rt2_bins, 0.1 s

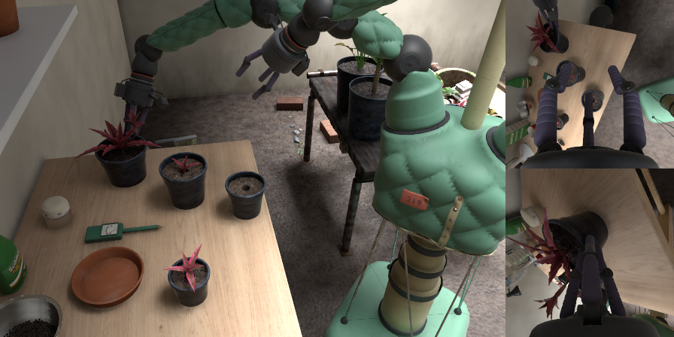R 467 -774 95, 56 9 -83, -68 -53 -51, 15. L 326 -445 295, 7 -64 -77, -99 3 -11, 62. Camera 1054 93 741, -63 -47 -61, -59 81 -1

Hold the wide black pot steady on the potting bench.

0 122 130 128 128 128 128 228 128 128 128 128 128 128 100
